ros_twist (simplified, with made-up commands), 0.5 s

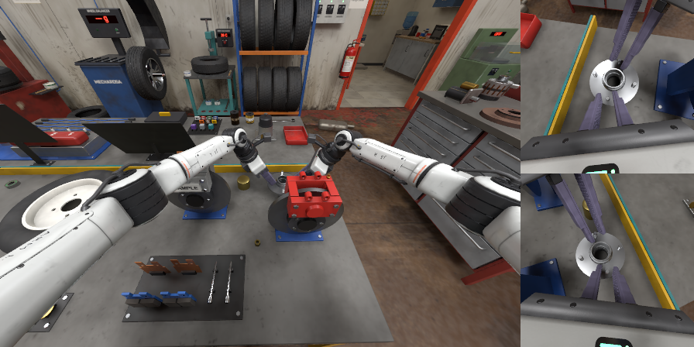R 653 -146 864, 23 44 -87, 89 -46 0, 26. L 658 -43 864, 19 -47 -86, -92 -38 0, 26. Base. Head 0 43. Camera 153 0 1366, 73 0 -68, 0 -100 0

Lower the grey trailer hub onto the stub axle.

right_twist: {linear: {x: 0.000, y: 0.000, z: -0.001}, angular: {x: 0.00, y: 0.00, z: 0.00}}
right_gripper: {position: 0.000}
left_twist: {linear: {x: 0.000, y: 0.000, z: -0.001}, angular: {x: 0.00, y: 0.00, z: 0.00}}
left_gripper: {position: 0.000}
cmd_vel: {linear: {x: 0.000, y: 0.000}, angular: {z: 0.000}}
head: {pan: 0.00, tilt: 0.00}
